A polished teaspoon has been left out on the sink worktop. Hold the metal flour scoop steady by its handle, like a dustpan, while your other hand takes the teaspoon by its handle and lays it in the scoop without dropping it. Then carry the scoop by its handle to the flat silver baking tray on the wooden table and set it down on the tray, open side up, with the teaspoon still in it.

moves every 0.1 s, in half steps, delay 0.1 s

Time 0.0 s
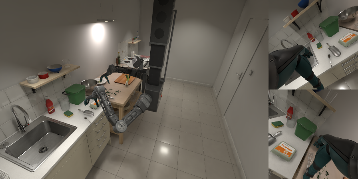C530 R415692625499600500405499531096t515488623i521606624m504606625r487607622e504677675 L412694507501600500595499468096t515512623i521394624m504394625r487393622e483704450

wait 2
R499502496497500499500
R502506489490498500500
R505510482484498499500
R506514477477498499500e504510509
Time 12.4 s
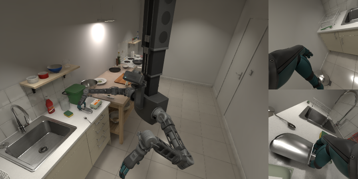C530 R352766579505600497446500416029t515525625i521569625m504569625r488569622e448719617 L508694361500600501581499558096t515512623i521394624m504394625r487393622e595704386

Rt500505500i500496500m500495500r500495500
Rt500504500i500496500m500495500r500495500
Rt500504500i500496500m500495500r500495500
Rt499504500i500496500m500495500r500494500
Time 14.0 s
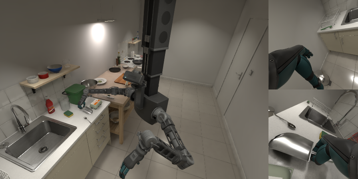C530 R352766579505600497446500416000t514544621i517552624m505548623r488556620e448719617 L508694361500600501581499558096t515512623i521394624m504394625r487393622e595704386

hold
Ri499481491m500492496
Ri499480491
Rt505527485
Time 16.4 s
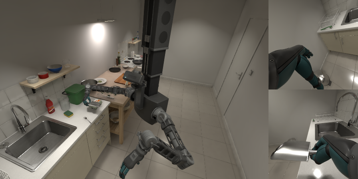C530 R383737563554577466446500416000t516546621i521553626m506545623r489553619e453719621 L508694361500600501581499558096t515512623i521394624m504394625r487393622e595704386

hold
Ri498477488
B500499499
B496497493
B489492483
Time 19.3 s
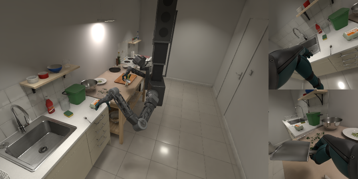C530 R472737730520577439405500469000t516546621i522553626m506545623r489553619e563719730 L441694495501600500600499494096t515512623i521394624m504394625r487393622e524704458

R478508457500512500500 L469532519500486500500t500489501i500512501m500512500r500512500
R464514430501520502500 L450552530500478500500t500487501i500514501m500512500r500512500
R454518413499526503500 L436566537500472500500t500488500i500511500m500512500r500512500
R450522403499528503500 L428572540498468501500t500488500i500511500m500512500r500512500
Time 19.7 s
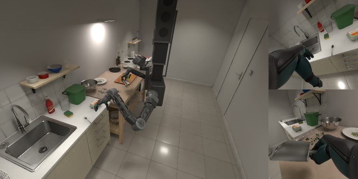C530 R468738722515577438403500477000t516546621i522553626m506545623r489553619e565723729 L435700498501600501600499503081t515501624i521407626m504405625r488404622e520706461

R449520402499528503500e514522488 L428574540499468503500t500488500i500511500m500512500r500512500
R448518400499528503500 L429574542499468503500t500488500i500511500m500512500r500512500
R448520400501528502500 L429574542500468500500t500489500i500512500m500512500r500512500
R448520400501528502500t499527484 L429572542498468501500t500491500i500512500m500512500r500512500
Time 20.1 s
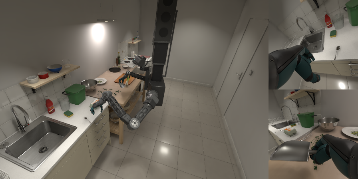C530 R457743701501577437400499496000t516546621i522553626m506545623r489553619e567728726 L420716507501600501597499526051t515486625i521421626m504420625r488420622e509714470

R448520400499530503500 L429572542499468503500t500491500i500511500m500511500r500511500
R449520402499530503500 L429574542499468503500t500491500m500505500r500505500
R449520402502528503500e452534477 L430574539498468501500t500497500m500504500r500504500
R448520400502528503500 L428574540498468501500t500496500
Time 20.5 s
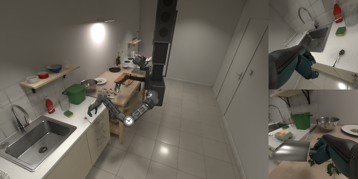C530 R445747681488578439401498517000t516546621i522553626m506545623r489553619e563729726 L406731515500600501588499547026t515475625i521435626m504434625r488433622e498719483

R447520398499530503500 L428574540499468503500t500496499i500503499m500503499
R448520400499530503500 L430572539501470502500t500498500i500500499m500501500
R449518406501528502500 L434568538500472500500
R459514424501520502500 L447554529498482501500i500499500m500499500
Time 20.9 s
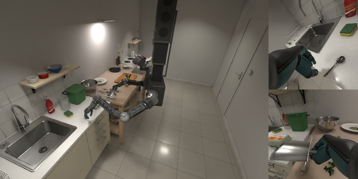C530 R434752660475578443407497537000t516546621i522553626m506545623r489553619e550742714 L391747524501600500575499566019t515470624i521437625m504436625r488435622e488721501

R474508448501514502500 L463538521499492503500
R490506475 L484520509
L495508503
hold
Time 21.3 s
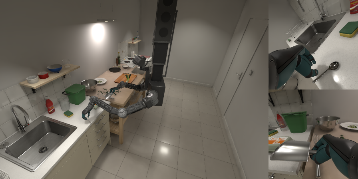C530 R428754648468579447412496547000t516546621i522553626m506545623r489553619e541750703 L383755529500600500569500572021t515471625i521436625m504436625r488435622e484720512

hold
L500514507t500498499i500499500
L501530516t500499500i500500501
Rt498527484 L502546523m500501500
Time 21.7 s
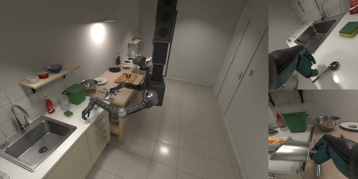C530 R428754648468579447412496547000t516546621i522553626m506545623r489553619e541750703 L382756529500600500569500572020t515471624i521436625m504435625r488435622e484720512

L502550523i500501500
L500546514
L501536504
L500524500
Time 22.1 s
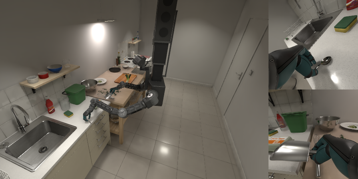C530 R428754648468579447412495547000t516546621i522553626m506545623r489553619e541750703 L383766533500600500569500572019t515470625i521436625m504436625r488435622e484723516

L500514500
L500510500
hold
hold
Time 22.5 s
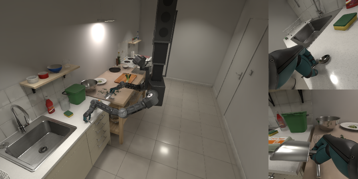C530 R428754648468579447412495547000t516546621i522553626m506545623r489553619e541750703 L382768533500600500569500572019t514471625i521436625m504436625r488435622e485724516

L502508499
L502506499t502494500i500504500m500504500r500505500
R500498500 Lt501494500
Lt501494500i500505500m500505500r500505500e499496496
Lt501493499i500505500m500505500r500505500
R500500500 L502506496t502492499i500505500m500505500r500505500
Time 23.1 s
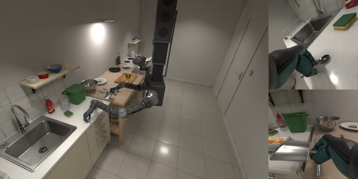C530 R428754648468579447412495547000t516546621i522553626m506545623r489553619e541750703 L383768534500600501569500572013t513469625i521441625m504441625r488440622e485724516

Rt497527484 Lt501492499i500505500m500505500r500506500
Li500505500m500505500r500505500
Lt501498499i500502500m500500499r500505500
Lt501494498i500502499m500500499
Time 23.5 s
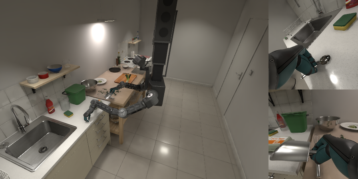C530 R427754648468579447412496547000t516546621i522553626m506545623r489553619e541750703 L383768534500600501569500572003t514464625i521446626m504446626r487447622e485723515

hold
L502504499t500492498i500503499m500502500
L501498497
L501488497r500501499
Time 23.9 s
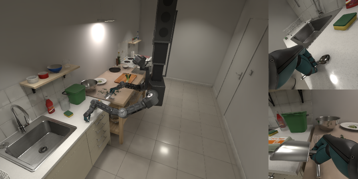C530 R427754648468579447412496547000t516546621i522553626m506545623r489553619e541750703 L383768534500600500569500572003t515464625i521446626m504446625r487450622e485723515

L499462498
L498436501t500495499
L498414501500498500500
L502406499
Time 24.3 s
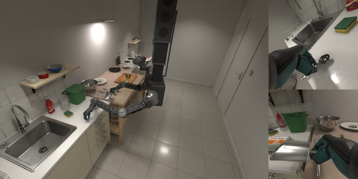C530 R428754648468579447412496547000t516546621i522553626m506545623r489553619e541750703 L383761533500600500569500572002t515463625i521446626m504446626r487451621e484721515

L502400499
L502406499
L500426500
L498450501
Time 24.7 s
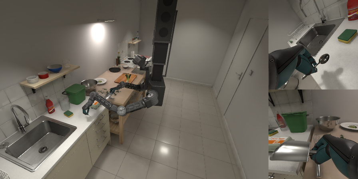C530 R428754648468579447412496547000t516546621i522553626m506545623r489553619e541750703 L383741533500600500568500573002t515463625i521446626m504446626r487451621e481714514

L500476500
Rt496527484 L500492500
hold
hold
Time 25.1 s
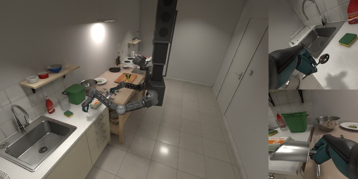C530 R428754648468579447412496547000t516546621i522553626m506545623r489553619e541750703 L383734533500600500568500573002t515463625i521446626m504446626r487451621e480711514

L509500520501508497500e501500494
L519502545501516497500
L529500570501526494500
L538502590502532492500
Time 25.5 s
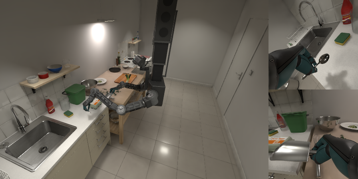C530 R428754648468579447412496547000t516546621i522553626m506545623r489553619e541750703 L385735539501600500574499567002t515463625i521446626m504446626r487451621e480712514

L542502600500536490500
L542502600500536490500
L541500601500536490500
L541500601500536490500e496500529
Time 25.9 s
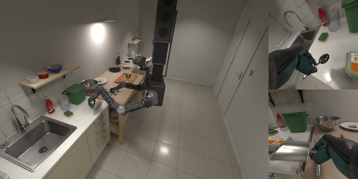C530 R428754648468579447412496547000t516546621i522553626m506545623r489553619e541750703 L394735560508600499588493546002t515463625i521446626m504446626r487451621e481715518

L542502600499536488500m500503498e496496529
L542500600498536490500e491482526
L541500601499536491500e486466519
L541498601497536492500e484456523
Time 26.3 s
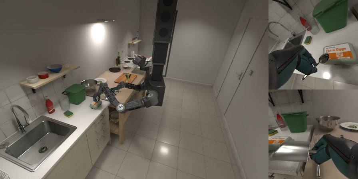C530 R428754648468579447412496547000t516546621i522553626m506545623r489553619e541750703 L404735581514599495597487521002t515463625i521446626m504446625r487451621e479714524

L541500598496536491500e490466534
L542502600496536491500e494480551
L543502601497536492500
Rt495528484 L543500601497536492500
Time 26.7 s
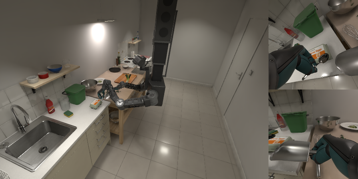C530 R428754648468579447412496547000t516546621i522553626m506545623r489553619e541750703 L413735602518598488598481496002t515463625i521446626m504447625r487451621e477707532

L542500600494536492500
L540500596494534492500e502466562
Rt495528483 L532500575497526495500e499458540
L520498547496518498500e498462526
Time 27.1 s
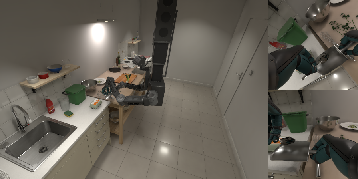C530 R428754648468579447412496547000t516546621i522553626m506545623r489553619e541750703 L422735624519596479592475471002t515463625i521446626m504447625r487451621e477701547

L509500523e500480514
Lm500501500
L500500500503500501500
hold
